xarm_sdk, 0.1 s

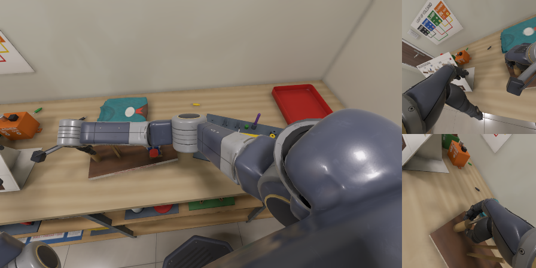R 626 98 95, 0 0 -100, 99 12 0, 15, tips 8 31 123, 25 60 125, 7 64 125, -10 43 56, -22 42 51. L 573 266 258, 0 0 -100, -100 0 0, 96, tips 15 12 123, 21 -106 124, 4 -106 125, -13 -107 122, -28 -104 102. Base. Camera 96 -41 675, 49 -35 -80, -57 -82 0
right.set_servo_cartesian([625.6, 98.4, 94.6, 179.7, -0.2, 97.1])
right.set_gripper_position(137)
right.move_thumb(7.7, 31.1, 123.1)
right.move_index(25.2, 59.6, 124.9)
right.move_middle(7.2, 63.5, 125.3)
right.move_ring(-9.9, 43.2, 55.6)
right.move_little(-22.1, 42.1, 50.6)
left.set_servo_cartesian([572.5, 265.9, 258.3, 179.9, 0.0, -90.0])
left.set_gripper_position(850)
left.move_thumb(15.0, 12.0, 123.1)
left.move_index(21.1, -105.7, 124.2)
left.move_middle(4.0, -106.2, 125.3)
left.move_ring(-12.6, -106.9, 121.5)
left.move_little(-28.2, -104.4, 102.2)
base.move(0.0, 0.0, 0.0)

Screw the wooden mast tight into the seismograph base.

right.set_servo_cartesian([624.6, 98.5, 94.7, 179.8, -0.1, 96.5])
right.set_gripper_position(3)
right.move_thumb(26.6, 62.2, 109.0)
right.move_index(21.0, 44.6, 118.8)
right.move_middle(5.4, 45.1, 116.8)
right.move_ring(-10.0, 43.4, 55.5)
right.move_little(-21.7, 42.1, 50.5)
left.set_servo_cartesian([572.1, 265.7, 258.6, 179.9, 0.0, -90.0])
base.move(-0.1, 0.0, 0.0)
